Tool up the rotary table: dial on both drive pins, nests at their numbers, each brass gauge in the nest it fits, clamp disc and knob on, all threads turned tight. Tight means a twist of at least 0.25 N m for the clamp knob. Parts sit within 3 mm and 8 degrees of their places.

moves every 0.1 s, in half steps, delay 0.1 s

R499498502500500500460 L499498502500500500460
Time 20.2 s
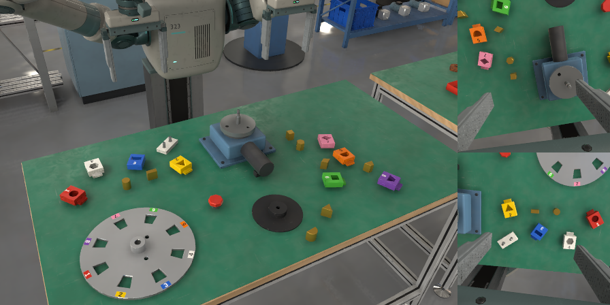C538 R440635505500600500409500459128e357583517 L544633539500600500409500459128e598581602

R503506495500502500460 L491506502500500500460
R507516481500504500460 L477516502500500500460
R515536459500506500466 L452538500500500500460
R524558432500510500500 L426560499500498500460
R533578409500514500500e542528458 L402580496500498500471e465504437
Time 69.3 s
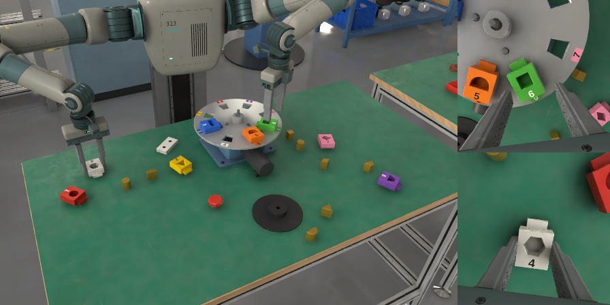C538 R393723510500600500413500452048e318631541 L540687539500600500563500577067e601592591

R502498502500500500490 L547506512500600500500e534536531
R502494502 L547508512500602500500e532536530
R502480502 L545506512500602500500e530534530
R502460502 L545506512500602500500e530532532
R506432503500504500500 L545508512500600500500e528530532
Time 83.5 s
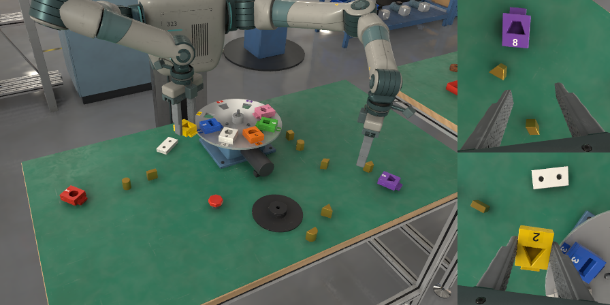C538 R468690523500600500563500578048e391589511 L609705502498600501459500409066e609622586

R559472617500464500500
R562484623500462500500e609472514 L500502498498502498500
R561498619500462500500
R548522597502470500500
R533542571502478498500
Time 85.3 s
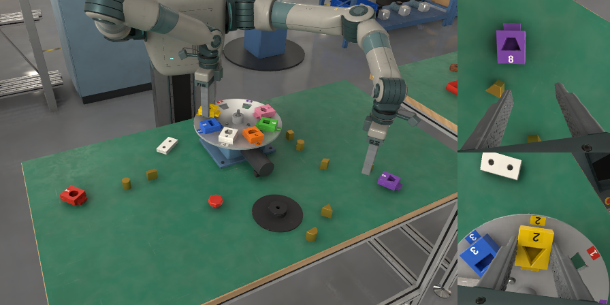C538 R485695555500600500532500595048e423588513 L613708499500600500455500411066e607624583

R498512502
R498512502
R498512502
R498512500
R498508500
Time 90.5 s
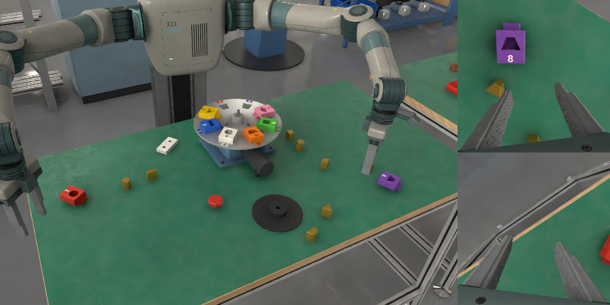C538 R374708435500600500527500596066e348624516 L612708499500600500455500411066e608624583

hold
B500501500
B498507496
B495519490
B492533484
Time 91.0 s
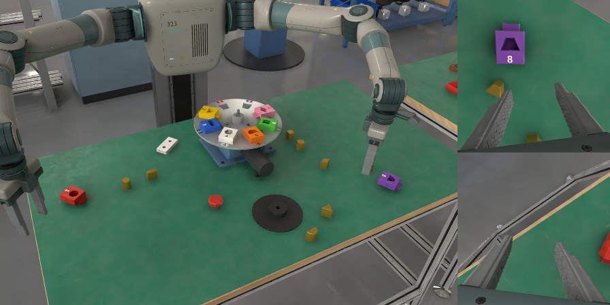C538 R374709437501600500528500596066e348624517 L612708499501600500454501411066e608624584

B489545479
B487553475
B487557472
B487558472
B487555473
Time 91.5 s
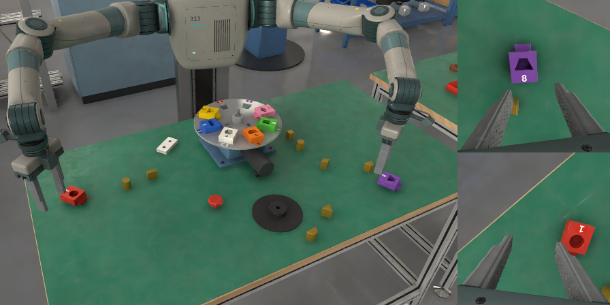C538 R381708459500600500536500593066e360623538 L624708499500600500446500416066e625624583

B488549475
B490540480
R496500502 B493528486
B497515493
hold
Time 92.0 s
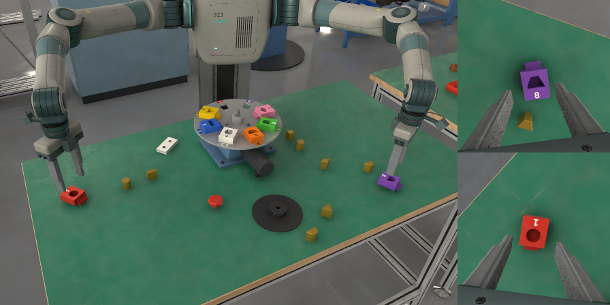C538 R387708476500600499543501590066e374624559 L633709498500600500440500420066e641624581

hold
hold
hold
hold
hold
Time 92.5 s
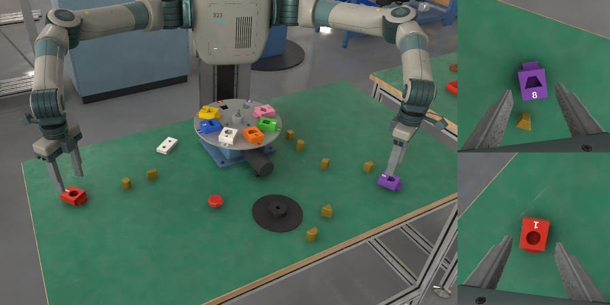C538 R386708476500600500543500590066e374624559 L632708497500600500440500420066e642624581

hold
hold
hold
hold
hold
L500516504
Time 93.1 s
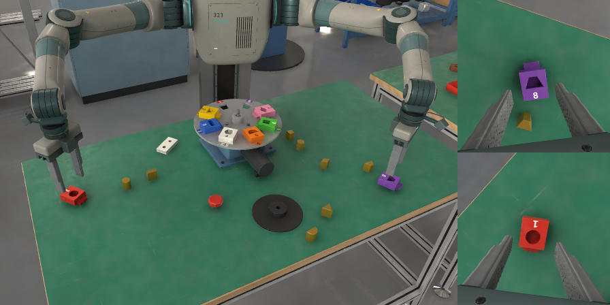C538 R387708476500600500543500590066e375624559 L632708497500600500440500420066e642624581

L498536504
L498556504
L498566502
L498562502
L498552504
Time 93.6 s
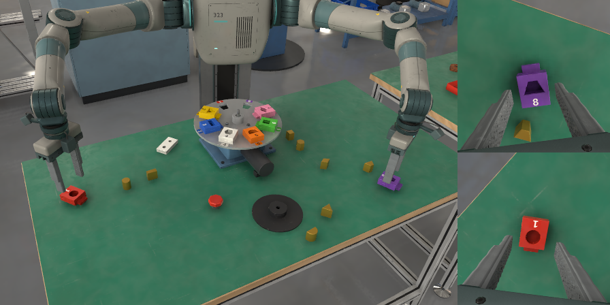C538 R387708476500600500543500590066e375624559 L632718498500600500440500420066e642628581

L500532502
L500514502500500500460
L500502502500500500460
L500500502500500500460
L500498502500500500490
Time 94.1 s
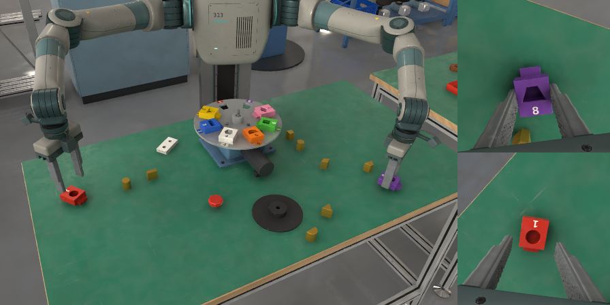C538 R387708476500600500543500590066e375624559 L632723498500600500440500420048e642632580

L500498502500500500490
L500498502500500500490
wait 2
L500496502
L500482502
L498462504
L494432506498502500500
L485412513500506500500
L455410532500514500500e511450522
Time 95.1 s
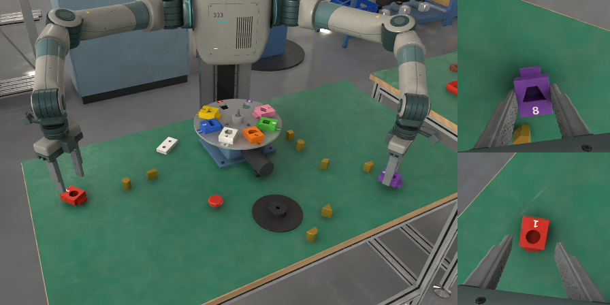C538 R387708476500600500543500590066e375624559 L632718498500600500440500420048e642630581

L424418553500524502500e515446527
L395436573500532502500
L381448583502538502500
L374458589502540500500
L372462588502542500500
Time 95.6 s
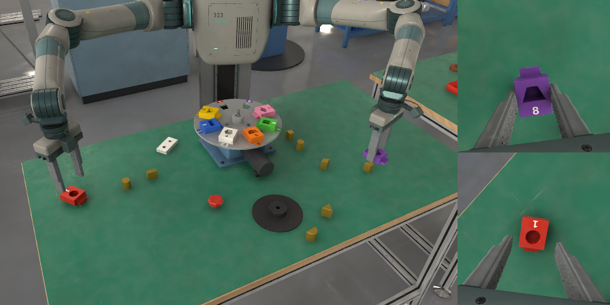C538 R387708476500600500543500590066e375624559 L616703508500600499427500432048e646619587

L370464590502542502500e492470500
L370462590502542502500e486468493
L370462590502542502500e477470483
L370462590502540502500e471468477
L370464590502542502500e463468470
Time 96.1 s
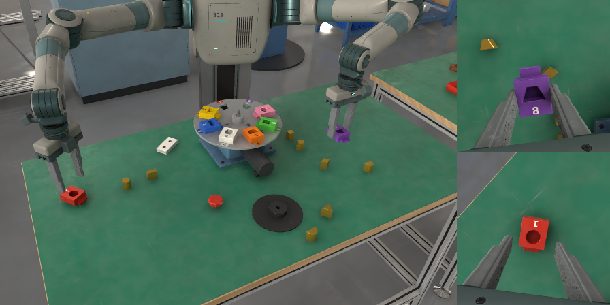C538 R387708476500600500543500590066e375624559 L589695526501600499410500456048e646612589

L370464590502542502500e454466464
L370468590502542502500e446468456
L370470590502542500500e436468449
L370474590502542502500e426466445
L368478590502542502500e413468440
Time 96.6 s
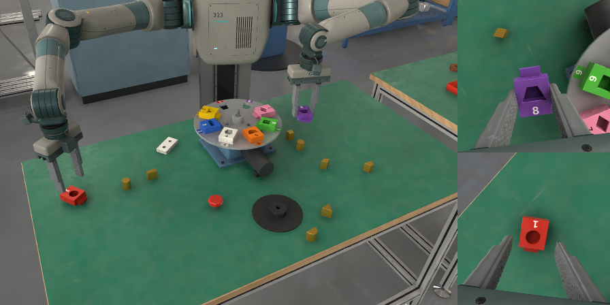C538 R387708476500600500543500590066e375624559 L562688544501600499401500485048e636604582

L368482590502542502500e403466438
L368484590502542502500e391468437
L372492588502540502500
L379502583502538502500
L401522570502532502500
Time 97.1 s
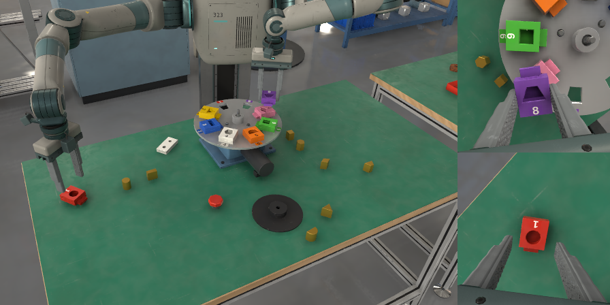C538 R386709476500600500543500590066e375624559 L534684562501600500401501515048e616596569

L426542553500524502500
L457554534500514502500e442530464
L481552517e469532475
L494536508e487526485
L500518504e496514492
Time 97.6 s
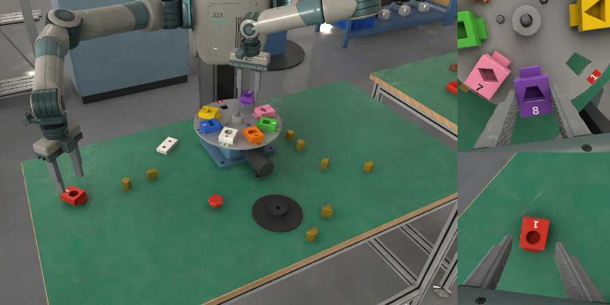C538 R386709476500600500543500590066e375624559 L519692572500600500405500531048e599599560

hold
hold
hold
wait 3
L504498502
hold
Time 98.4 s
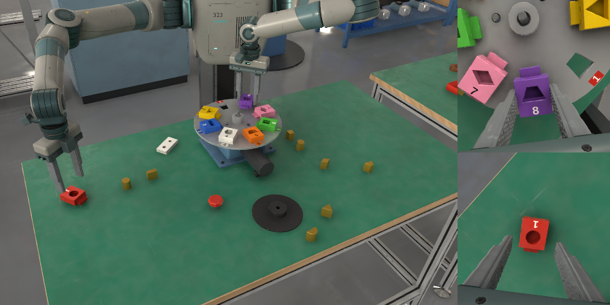C538 R386709476500600500543500590066e375624559 L519695572500600500405500531048e599600559

hold
hold
hold
L500502504500502500500
L496506504
L496510504
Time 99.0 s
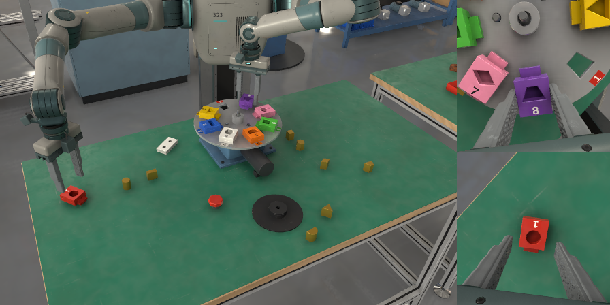C538 R386708476500600500543500590066e375624559 L519695572500600500405500532048e599600559

L498510502
L500510502
L502510502
L502512502
L502510502
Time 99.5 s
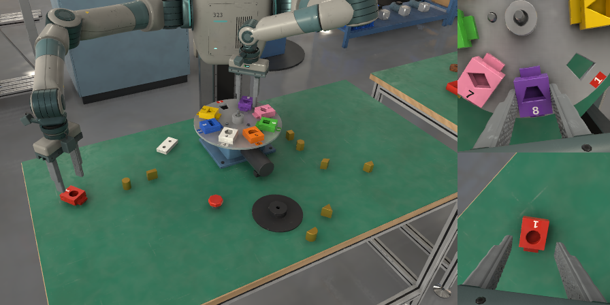C538 R386709476500600500543500590066e375624559 L519698572500600500405500532048e598602558

L502508502
hold
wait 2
R500514502 L502502502500500500511
R498534502 L502500504
R494554504 L502498504
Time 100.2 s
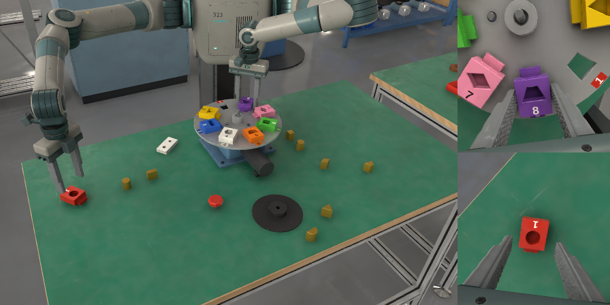C538 R386710476500600500543500590066e375624559 L519698572500600500405500532059e598603558

R494564504 L502492504
R496560506 L502476502
R500550504 L502458502
R502530502500500502500 L504434500500498500500e515460521
R502514502500500502460 L510418494500492500500e525448531
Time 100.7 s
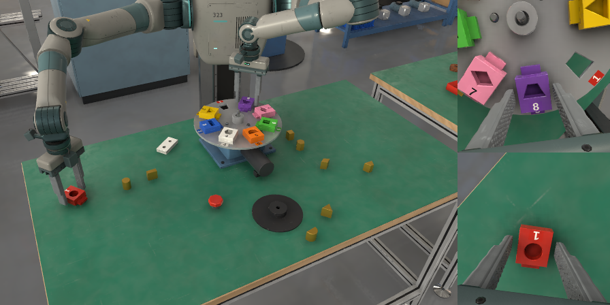C538 R385722476500600500543500590066e375630558 L519694572500600500405500532059e598601559

R502502502500500500460 L533424477500474500500e548456540
R500498504500500500460 L560442453500454500500e574474545
R502498502500500500490 L591472430500432500500e594498548
R502498502500500500490 L612494413500416500479e604512552
R502498502500500500490 L622508405500406500500e602522552
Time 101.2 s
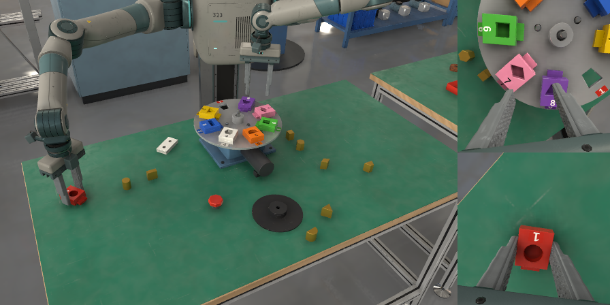C538 R385723476500600500543500590048e376631557 L529682563500600500400500504059e610593567

R502494502 L626516401500402500500e592526550
R500480502 L624528403498404498500e580532543
R502460504 L624540403498406498500e566536535
R506432506498502500500 L620556407498408498500e553544524
R517414515500504500500 L616570409498412498500e545548516
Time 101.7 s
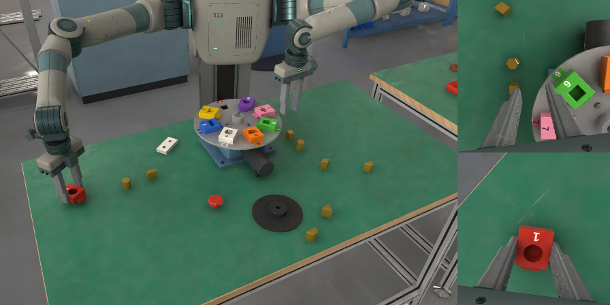C538 R385720476500600500543500590048e375630558 L555688542500600501421500439038e629599577

R544410538500508500500 L612580413498414498500e534550509
R573420563502512500500 L608584415498416498500
R598438584502516500500 L599584424498424498500
R610452595502518500500e477458533 L585580434498434498500
R618462601502518500500e485462527 L562572453498454498500
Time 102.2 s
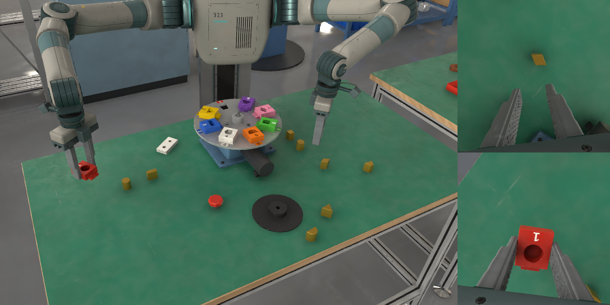C538 R398704486500600500550501587048e370620564 L578704524500600501470501405038e637609580

R620466603502520500500e493466518 L539558468498470498500
R621468605502520498500e500470510 L519536485
R621466605502520498500
R620466603502520498500
R620466603502520498500 L500500500498500500500
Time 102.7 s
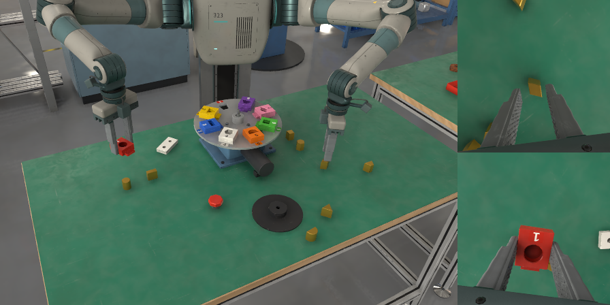C538 R423697507499600499562501579048e367613570 L584714519500600501488501401038e637616579

R620468603502520500500e533462479
R622468603502520500500e543456472
R622468603502520500500e553452468 L500498502
R622468603502520498500e562454463
R623470605502520498500e572450461
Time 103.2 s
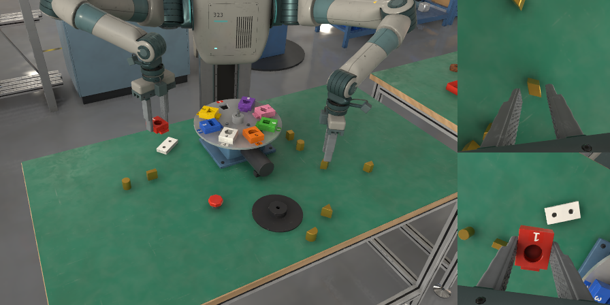C538 R448691528499600499573501569048e373604567 L584714519500600500488500401038e637616578

R623472605502520498500e584446456
R623476605502520498500e596442456
R623478605502520500500
R623482605502520500500
R623486605502520498500
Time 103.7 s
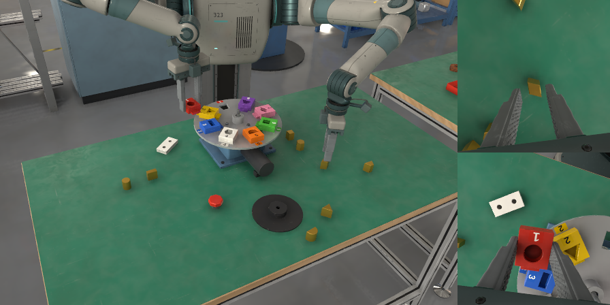C538 R473686549499600499582501558048e391592558 L584714519500600500488500401038e637616578

R618492601502520498500
R612500595502518498500e641458470
R591522578502516498500
R569542561502512498500
R542554536
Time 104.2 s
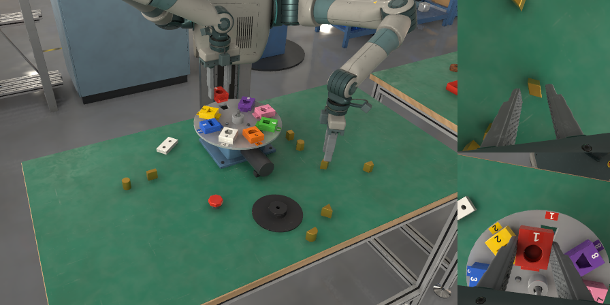C538 R495686567499600500589501546048e419582551 L585714519500600500488500401038e637616578

R519552519
R504536508
R500518504
hold
hold
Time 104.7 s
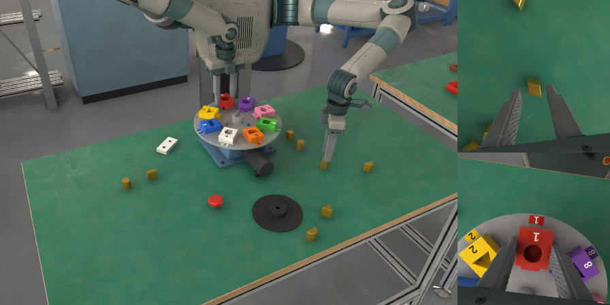C538 R499695571500600501590500545048e429586547 L584714519500600500488500401038e637616579

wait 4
R496498502 L496496502
hold
hold
R496500502 L496498502
hold
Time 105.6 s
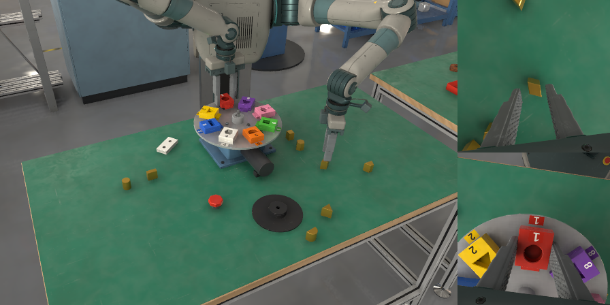C538 R499695571500600500590500545048e429586547 L584714519500600500488500401038e637616578

hold
R498498502
R498500500
R500502500498500500500
R500506498
R500510500498498500500
R498512500
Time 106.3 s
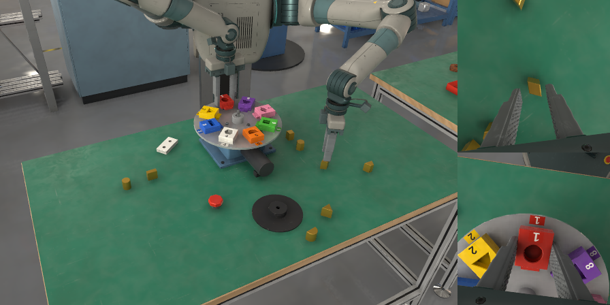C538 R499696570500600500590500545048e429586546 L584714519500600500488500401038e637616578

R498512502
R498512502
R498512502
R498508502
hold
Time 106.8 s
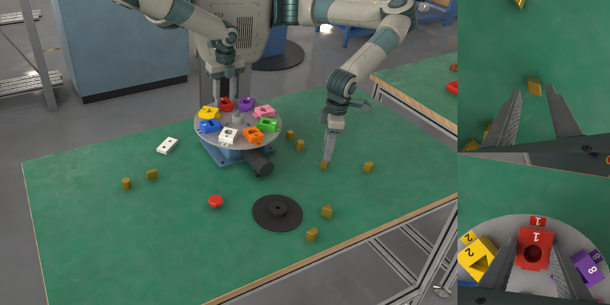C538 R499698570500600500589500545048e430588545 L584714519500600500488500401038e637616578

hold
R498502502500500502511 L498514500
R498498502 L498530500
L498544500
R498492502 L498546500
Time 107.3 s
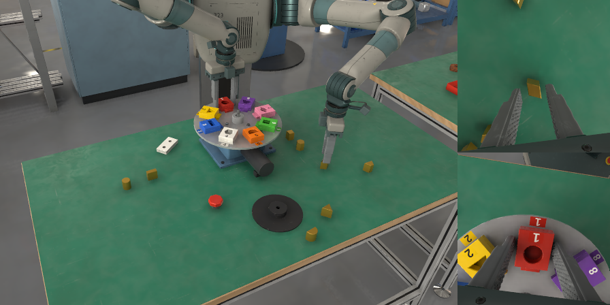C538 R499699570499600500589500545059e430588545 L584717519500600500488500401038e637617578

R498480502e496484508 L498532500
R498464502 L498516500498500500462
R496438500500502500500 L498502502
R492420496500506500500
R477424477500516500500
